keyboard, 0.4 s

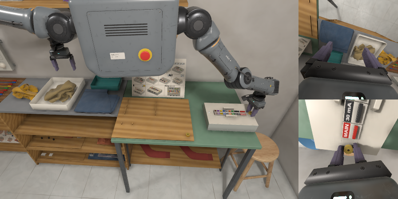R 645 848 856, 0 100 1, -25 -1 97, 33. L -522 549 966, 0 100 0, -100 0 -2, 94. Base. Camera 926, -2 64 77, 100 3 0

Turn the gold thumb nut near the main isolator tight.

R> d1 s1 q1 x33
